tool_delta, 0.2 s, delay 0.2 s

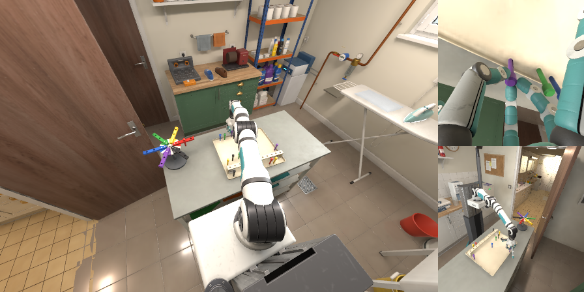R 107 854 845, 0 100 0, -99 0 12, 15, tips 0 -15 146, 112 -36 130, 9 13 146, -9 13 146, -112 -36 130. Base. Camera 933, 0 78 63, 100 0 0

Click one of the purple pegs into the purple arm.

R504504469500500501498t500532475i492503507m481474478r518475478l508503507 B500500500
